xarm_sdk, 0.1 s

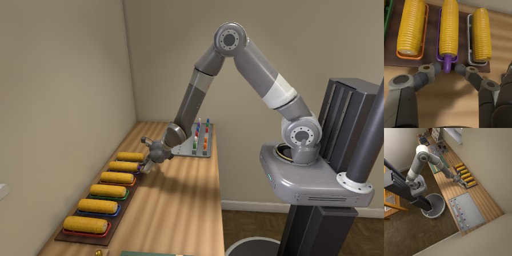R 672 -141 58, 63 -19 -75, -7 -98 19, 27, tips 0 -26 176, 30 121 160, 0 24 179, -30 120 162. Base. Camera 413 692 660, 4 -90 -43, -100 -4 1
arm.set_servo_cartesian([672.0, -141.1, 57.6, 165.9, -39.2, 5.1])
arm.set_gripper_position(149)
arm.move_thumb(0.0, -26.1, 176.0)
arm.move_index(30.3, 120.8, 160.5)
arm.move_middle(0.0, 23.9, 178.6)
arm.move_ring(-30.3, 119.7, 161.5)
base.move(0.0, 0.0, 0.0)

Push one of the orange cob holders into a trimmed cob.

arm.set_servo_cartesian([653.2, -147.0, 83.3, 165.3, -37.1, 6.4])
arm.set_gripper_position(152)
arm.move_thumb(0.0, -26.6, 175.9)
arm.move_index(30.3, 125.7, 155.8)
arm.move_middle(0.0, 24.0, 178.5)
arm.move_ring(-30.3, 124.7, 156.5)
